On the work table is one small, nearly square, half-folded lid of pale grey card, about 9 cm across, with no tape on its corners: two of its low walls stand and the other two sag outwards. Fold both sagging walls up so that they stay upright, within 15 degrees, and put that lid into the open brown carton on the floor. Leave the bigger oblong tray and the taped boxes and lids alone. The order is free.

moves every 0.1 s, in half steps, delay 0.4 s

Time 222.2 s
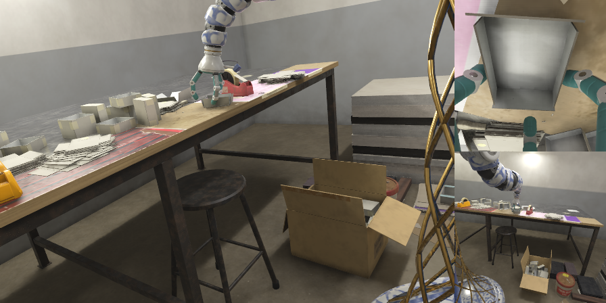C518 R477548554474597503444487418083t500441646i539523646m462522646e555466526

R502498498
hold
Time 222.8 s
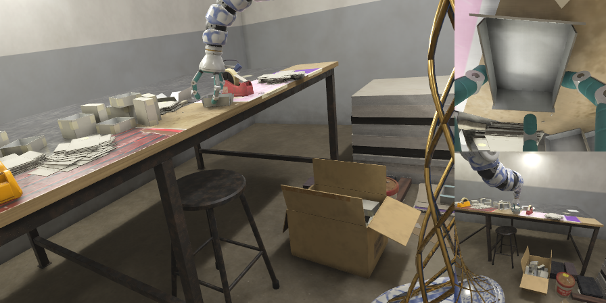C518 R478548554474597502444487418079t500442647i538524647m465520647e556466526

R502468496
R504454497
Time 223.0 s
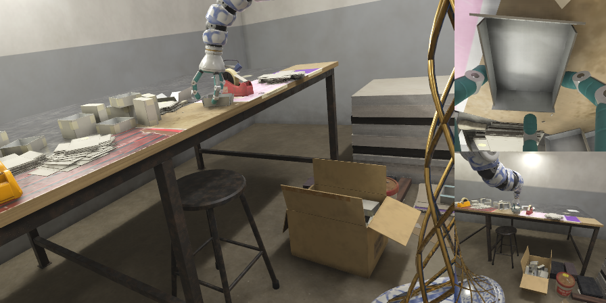C518 R478548554474597502444487418079t500442646i538524647m465520647e556465526

R509440495
R511432491
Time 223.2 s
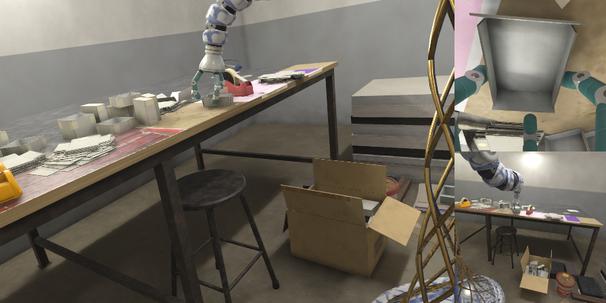C518 R478547554474597502444487418079t500442646i538524647m465520647e556465526

R511438489
R511452491
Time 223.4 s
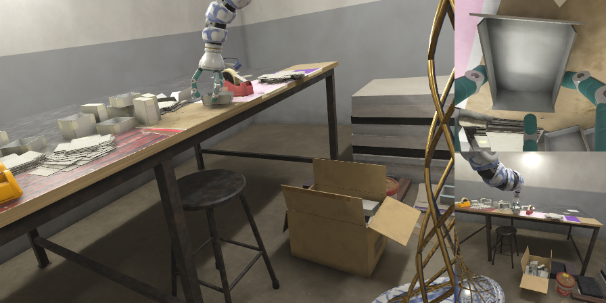C518 R478544554474597503444487418079t500442646i538524647m465520647e557463526

R507470493
hold
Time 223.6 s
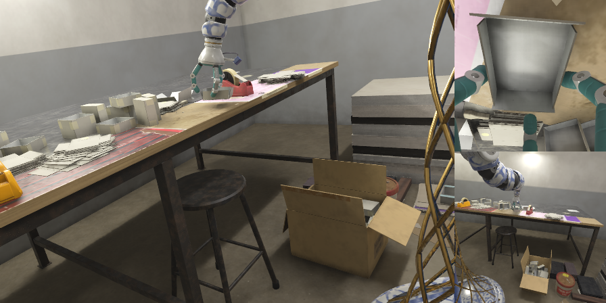C518 R478539553474596503444487418079t500442646i538524647m465520647e558461526

hold
hold
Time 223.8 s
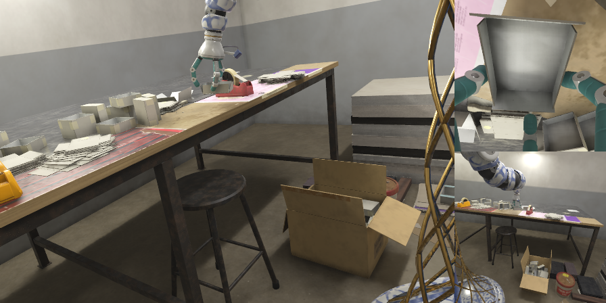C518 R479534552474597503444487418079t500442646i538524647m465520647e559459526

R500498498
hold
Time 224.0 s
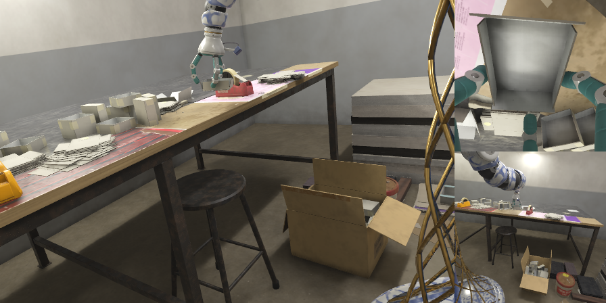C518 R480533552474597503444487418079t500442646i538524647m465520647e560458526

hold
hold
R508498497500500496500
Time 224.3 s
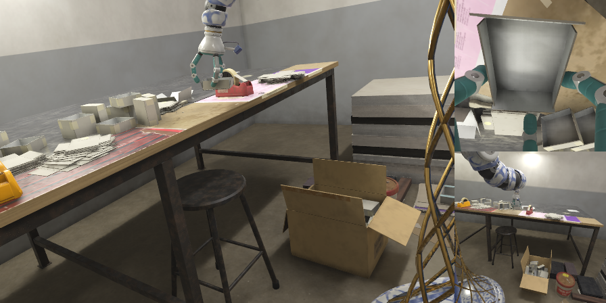C518 R480533552474597502444487418079t500442646i538524647m465520647e560458526

R519496496499502492500
R539496495498502486500
R561496493495502479500
R590498491493502471500
R612498492490504467500
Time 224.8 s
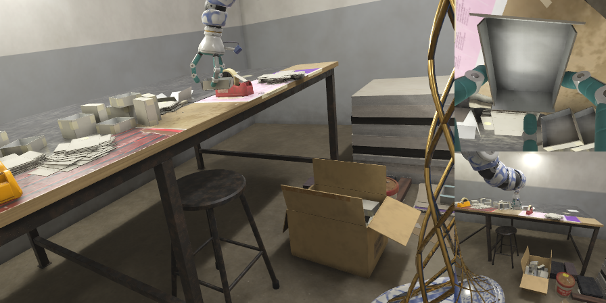C518 R480533552475597503444487418079t500442646i538524647m465520647e560457526

R635502498488506464500
R650508508486506466500
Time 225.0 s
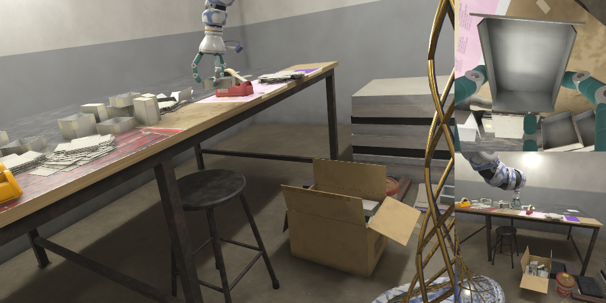C518 R482532552477597502443489419079t500442646i538524647m465520647e560457526

R657516519484506468500
R659522532483508474500
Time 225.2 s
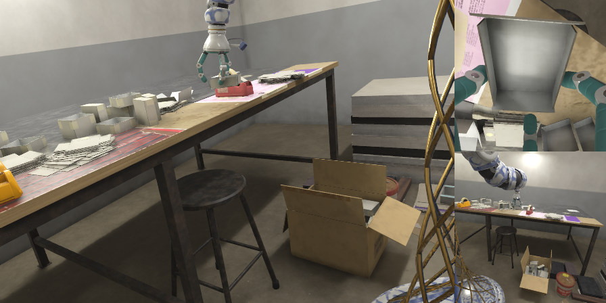C518 R490532551486599501441492419079t500442646i538524647m465520646e563454527

R660528542483510478500
R657532550482510482500
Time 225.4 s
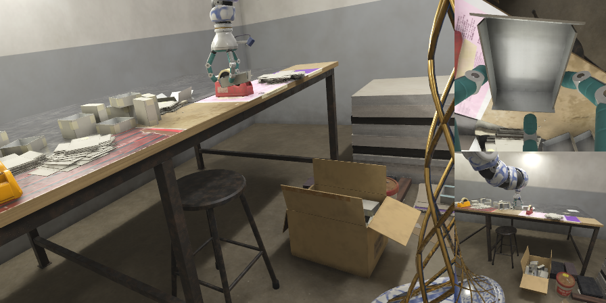C518 R501533551495600498439495421079t500442646i538524647m465520646e567453530

R654536557484512484500
R651540563486512486500
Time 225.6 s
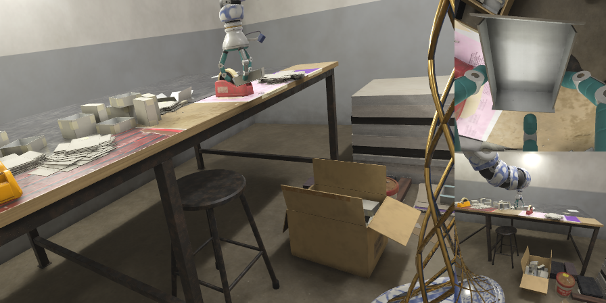C518 R510534552501600495438496422079t500442646i538524647m465520646e570454531

R649544569487514490500
R644550572489516495500
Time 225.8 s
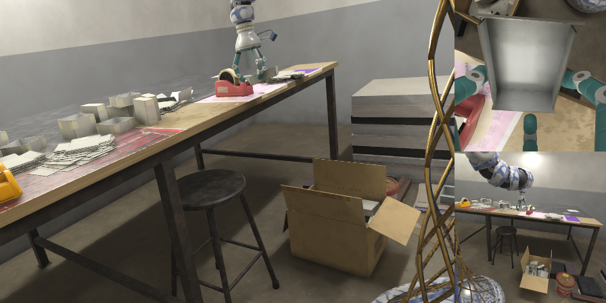C518 R523536555507599490436497423079t500442646i538524647m465520646e578455536

R638558575492518497500
R632566577496520500500
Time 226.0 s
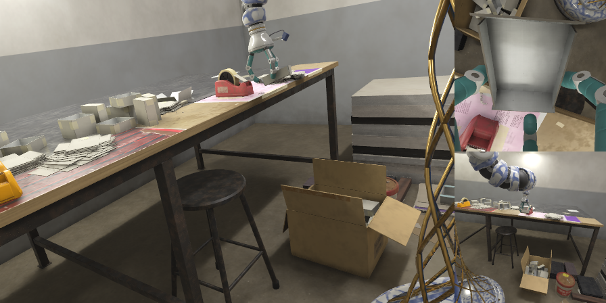C518 R535538559511598486434496425079t500442646i538524647m465520646e586457540

R623576580500522500500e590522553
R615584581504524502500e586522551
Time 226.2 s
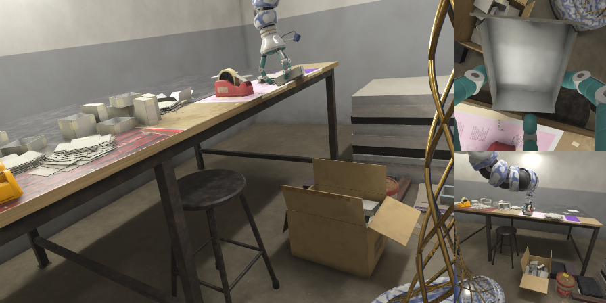C518 R547542564513597482431496428079t500442646i538524647m465520646e594459545

R603596581509526507500
R595606578513528508500
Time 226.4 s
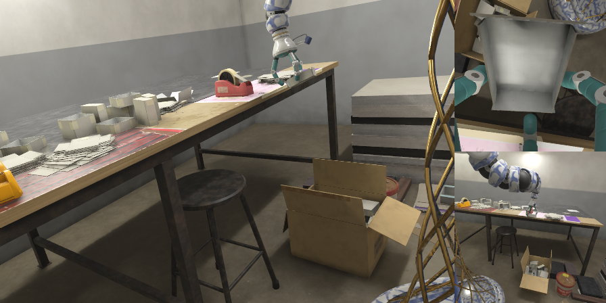C518 R558546570513597478427494432079t500442646i538524647m465520646e602461550

R581618576517530510500
R568628571521532513500
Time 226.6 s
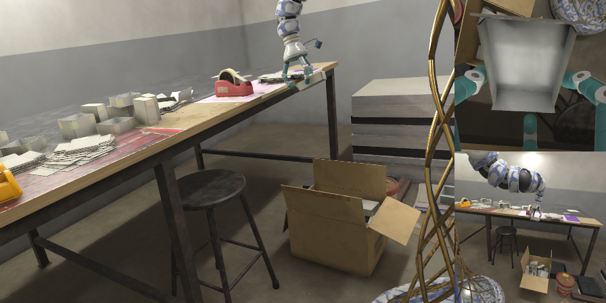C518 R570554578511597477423494437079t500442646i538524647m465520646e613464556

R554638565525534513500
R545644560527534513500
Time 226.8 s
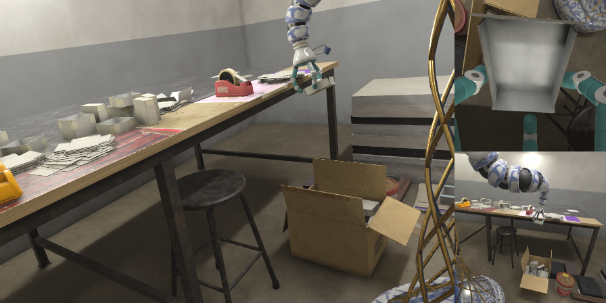C518 R578561585508597478418493443079t500442646i538524647m465520646e619467560

R536650551527536511500
R525654541527536511500
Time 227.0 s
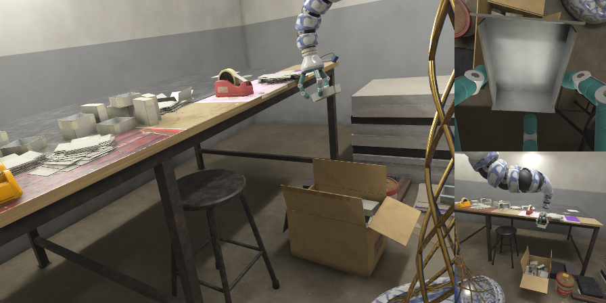C518 R585571591504598481414494449079t500442646i538524647m465520646e624472562

R521662529525538509500
R516664518525538509500
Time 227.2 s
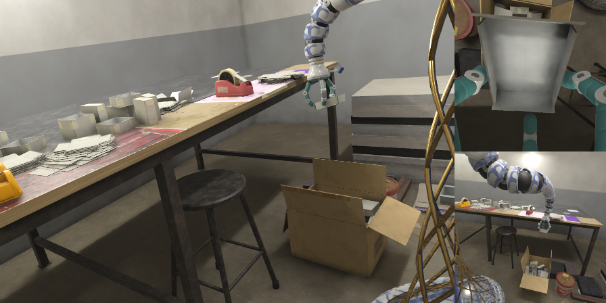C518 R589582596499599487410493457079t500442646i538524647m465520646e628477564

R513664510525540509500
R512666497523540509500
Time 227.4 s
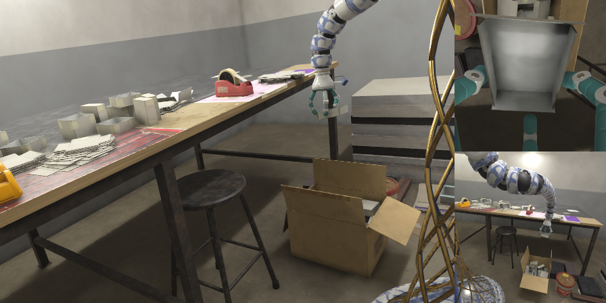C518 R592594601495600494406493466079t500442646i538524647m465520646e629485565

R512666485521540507500
R511658479519538506500
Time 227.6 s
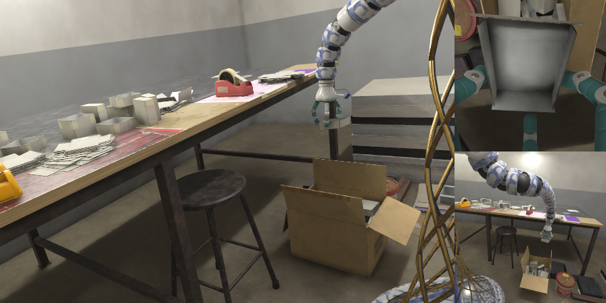C518 R594607604492600500404492475079t500442646i538524647m465520646e630494565

R509642475518534504500
R509618479516528504500
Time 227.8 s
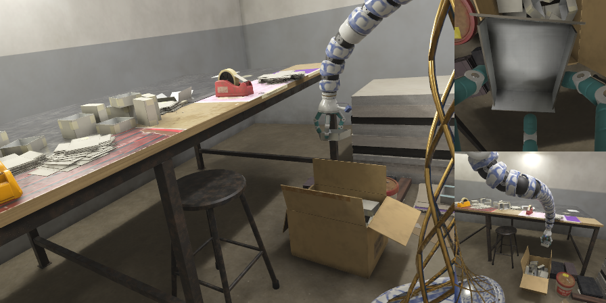C518 R595616605490599505402492482079t500442646i538524647m465520646e630498564

R506590481514522502500e489600444
R505560489512514501500e495572455
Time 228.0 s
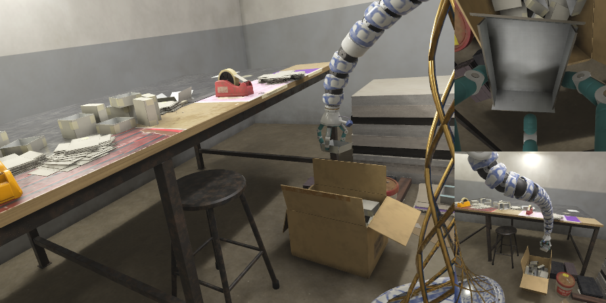C518 R596629605489599512401490493079t500442646i538524647m465520646e629509562

R503536490508510501500e498546469
Re496524483
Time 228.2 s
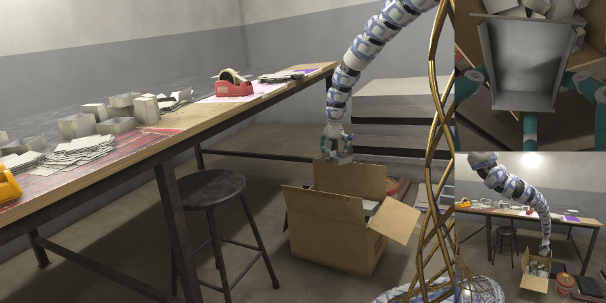C518 R597641604489598517401489502079t500442646i538524647m465520646e628520558

R498504500502502500500
hold
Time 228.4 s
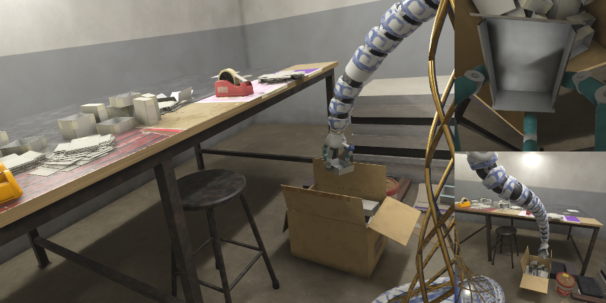C518 R598651602490597521401487509079t500442646i538524647m465520646e628531552

hold
hold
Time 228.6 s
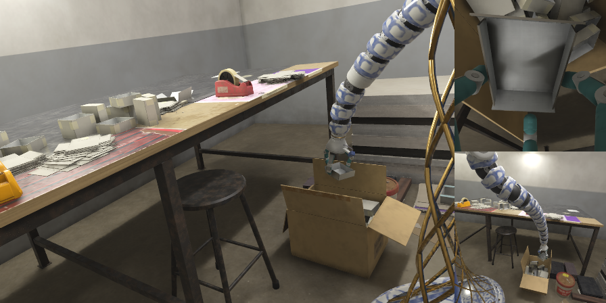C518 R598654601490597523401487511079t500442646i538524647m465520646e627533550

hold
R498504500e498506502
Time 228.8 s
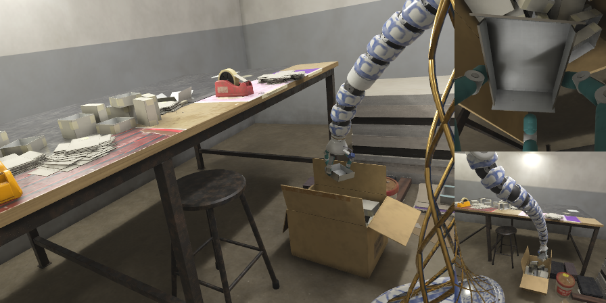C518 R598654601490597524402487512079t500442646i538524647m465520646e627533550

R500516500e498518502
R500532500e500534502
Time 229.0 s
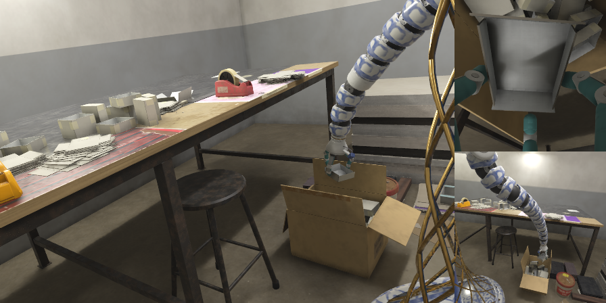C518 R598655601490597524402487512079t500442646i538524647m465520646e627534549

R500548498e500554496
R500562498e504580482
R498562498e504580482
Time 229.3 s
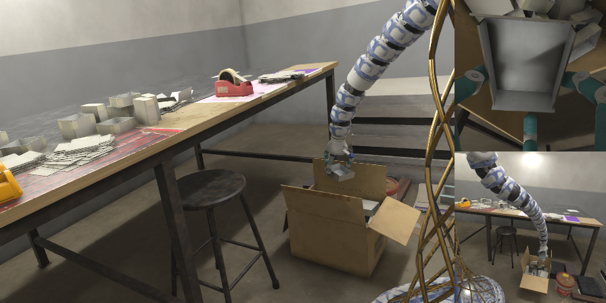C518 R598655601490597524402487512079t500442646i538524647m465520646e627534549

R498564498e504580482
R500560496e501568494
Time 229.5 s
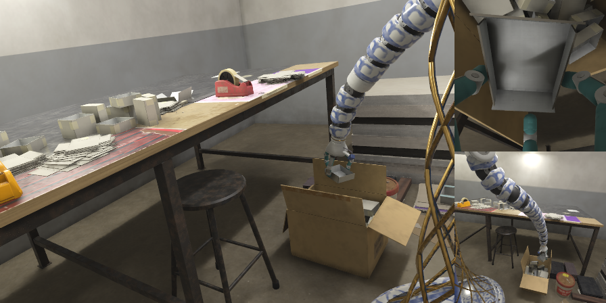C518 R598658601490597524402487512079t500442646i538524647m465520646e627538550

R500558500e500562496
R500554502e500556502
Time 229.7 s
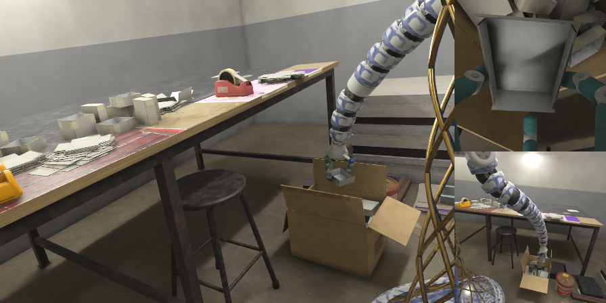C518 R598663602490597524402487512079t500442646i538524647m465520646e627545548

R500556500e500560500
R500554500e500558500
